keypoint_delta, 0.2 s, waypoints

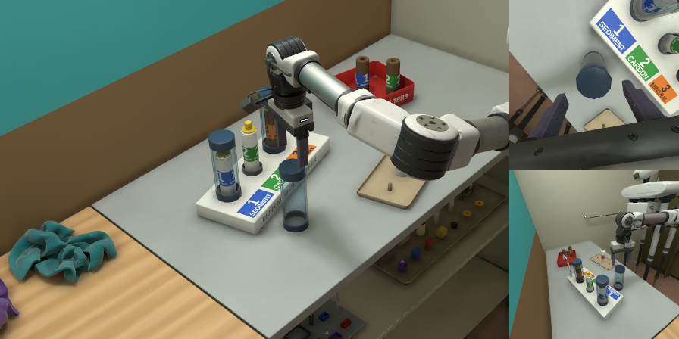R 6 896 1287, -1 100 1, -46 -1 89, 77. Base. Camera 1949, -5 59 81, 100 8 0

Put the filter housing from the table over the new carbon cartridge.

R500501500500499500501499500 B501500500
